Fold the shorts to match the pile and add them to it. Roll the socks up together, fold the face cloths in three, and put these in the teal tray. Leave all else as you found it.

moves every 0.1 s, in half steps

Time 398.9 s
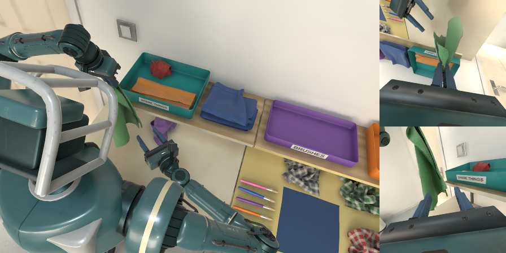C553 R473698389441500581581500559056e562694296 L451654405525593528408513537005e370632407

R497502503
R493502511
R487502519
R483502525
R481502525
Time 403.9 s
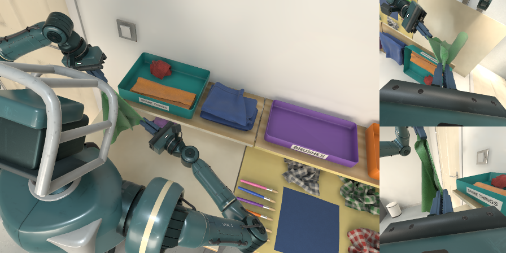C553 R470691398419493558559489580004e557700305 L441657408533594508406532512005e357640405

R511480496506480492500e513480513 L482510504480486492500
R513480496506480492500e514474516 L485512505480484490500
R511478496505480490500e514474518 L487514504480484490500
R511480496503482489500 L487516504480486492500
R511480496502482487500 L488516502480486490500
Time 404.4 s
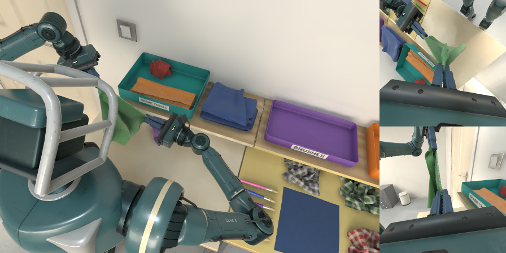C553 R473685397410499543542482589004e561694309 L437660409541591495409540493004e350645402

R513480496502482487500 L491516503482484489500
R511480496501484485500 L492518503482484491500
R512480498501486483500 L494518502480486492500
R514480498501486483500 L496520501480486490500
R514478498500486481500 L498520501480486490500
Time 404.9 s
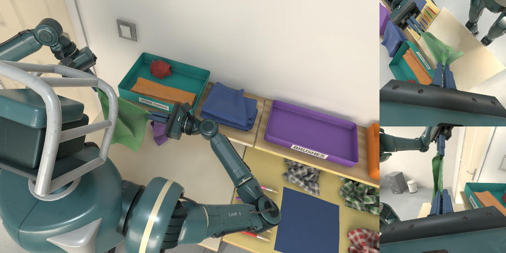C553 R476680396405513530526476594004e564686315 L436666409550585486415545473004e344651398

R512478498500488481500 L500522500480486490500
R511478496500490481500 L503522501480484490500
R511480496499492479500 L504522501480484492500
R512480498499494477500 L506522498480486492500
R514478498499494477500 L508522499480486492500e483508487
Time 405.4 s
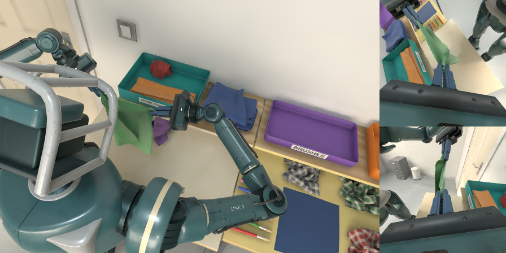C553 R479675395408532522514473595004e566677320 L437672409559577478424545454004e340655395

R514478498497494478500 L511522501480484490500e485510488
R512478498497498478500e506458517 L512524498480484490500e488514489
R512478498499500477500 L514524498480486492500
R512478498500500475500 L516522499480486492500
R514482498498500475500 L518524498480484490500
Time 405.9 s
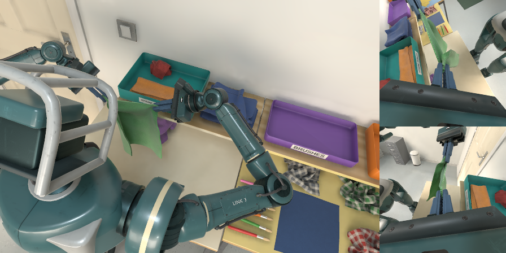C553 R483669395417551520506473596004e568666325 L441678408569567473435542437004e337659393

R513478500498504475500 L520524498480484490500
R513478500498506475500 L522524497480486492500
R512478498500506475500 L523522494480486492500
R515478499501508477500 L526522496480486492500
R515478499501510477500 L528522495480486490500
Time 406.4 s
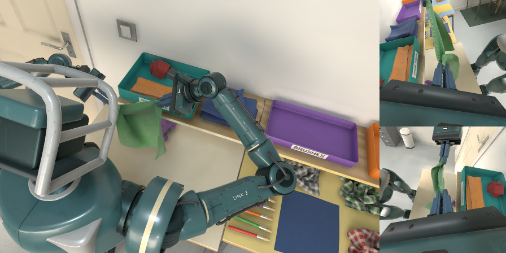C553 R486664395432569524506472596004e567657329 L448683407578556472447534422004e337664392

R513478500500512475500 L532522494480486490500
R513478500500512475500 L534520493480484492500
R515478499501514477500 L534520493479484492500
R515478499501516479500 L536518494479486492500
R513478500503516478500 L538518494480486492500
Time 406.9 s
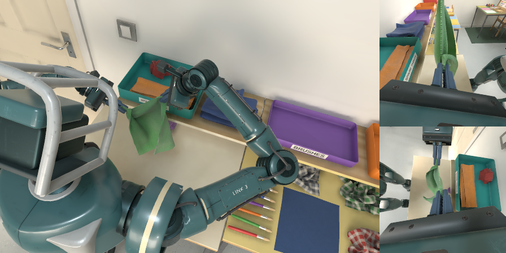C553 R489659395452582532512470595004e566647332 L457688405586544473461522411004e339669393

R513478500503518478500 L540518493480484492500
R513478500503520478500 L541516491480484492500e515514508
R515476499504522480500 L541514491480486492500e518514509
R515478501506522481500 L544512492480486492500e520516510
R513480500507520483500 L542512493480486492500e523516511
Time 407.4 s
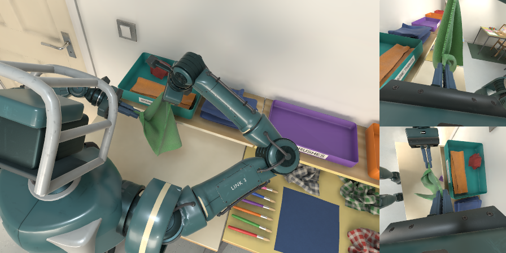C553 R493654395476587543523462590004e563638335 L468691403593531478475508404004e344674395

R511480501505520484500 L539510491483488493500e520514510
R508482499504516488500 L531508492488490496500
R506486500504512492500 L523508494491492499500
R504490499503508495500 L513506496494496500500
hold
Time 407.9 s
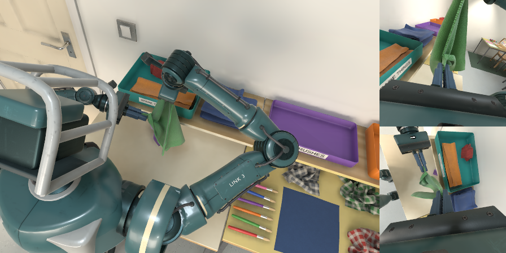C553 R495651396489588547530458586004e561632336 L475691401595525482481500402004e348676397

hold
hold
R502496499
hold
hold
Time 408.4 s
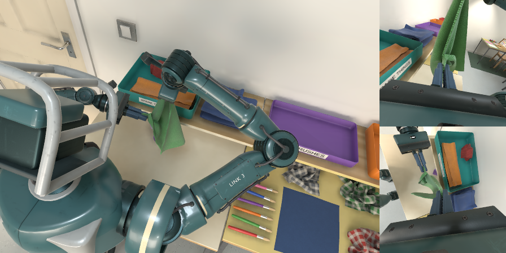C553 R495651396489588547529458586004e561632336 L475691401595525482482500402004e348677397

hold
hold
hold
hold
hold
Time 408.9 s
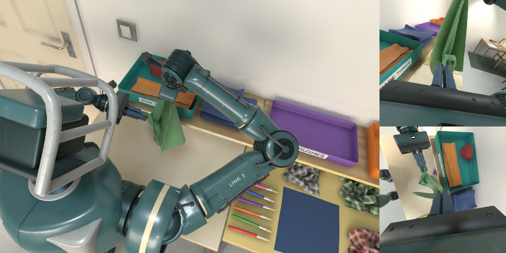C553 R495651396489588547529458586004e561632336 L475691401595525482482500402004e348677397

hold
hold
hold
hold
hold
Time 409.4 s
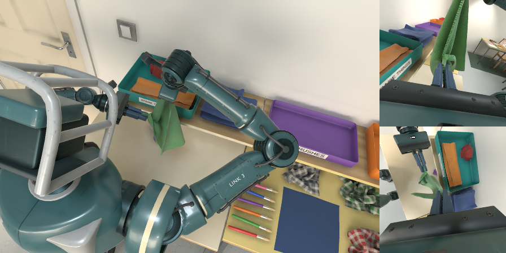C553 R495651396489588547529458586004e561632336 L475691401595525482482500402004e348677397

hold
hold
hold
hold
hold
hold
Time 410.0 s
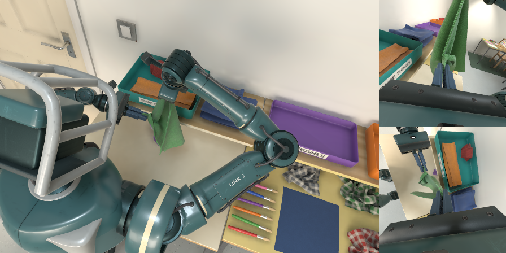C553 R495651396489588547529458586004e561632336 L475691401595525482482500402004e348677397

L500510500499500503510
L498514501501500502524
L492516501
L484512503499500498531
L469512508498500494500
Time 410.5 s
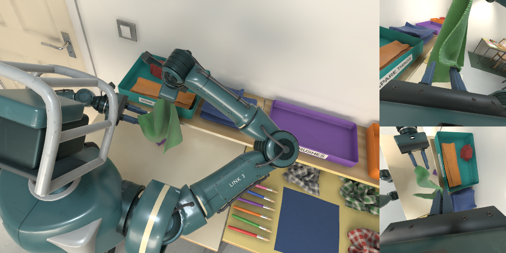C553 R495650395489587547530457585004e561632336 L472694402595524482482500402039e347678395

L454516513499500492517
L447524513498500488500
L451530510498500486500
L454536509498500486500
L458538507498500486503
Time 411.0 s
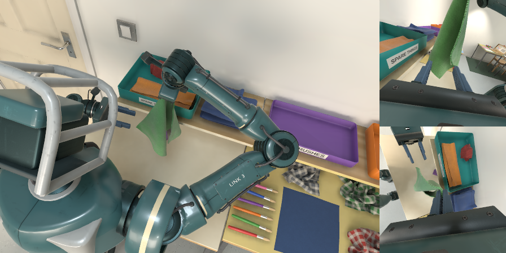C553 R495650395489587547530457586004e561632336 L459702405597514482482500402055e339687383

L466532505498500488500
L476520504499500492500
L488510502
hold
hold
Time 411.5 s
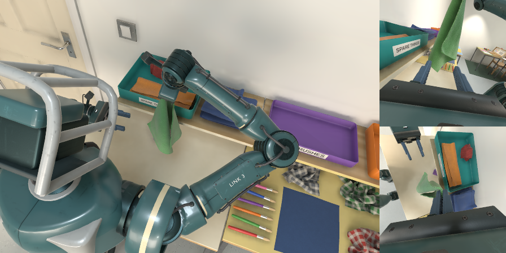C553 R495650395489587547530457586004e561632336 L455706405598509482482500402055e337692377

hold
hold
hold
hold
hold
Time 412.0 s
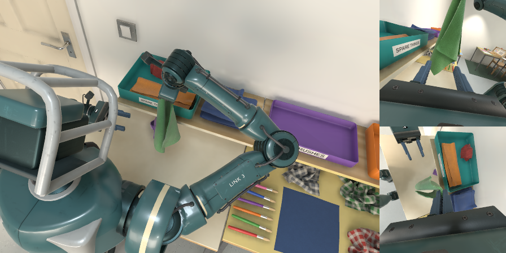C553 R495650395489587547530457586004e561632336 L455706405598509482482500402055e337692377

hold
hold
hold
hold
hold
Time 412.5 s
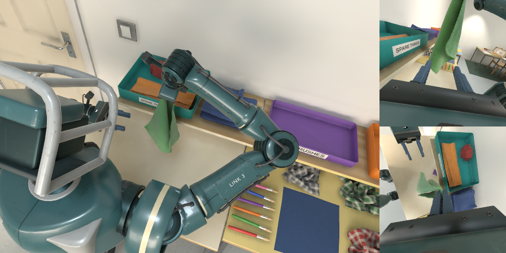C553 R495650395489587547530457586004e561632336 L455706405598509482482500402055e337692377

hold
hold
hold
hold
hold
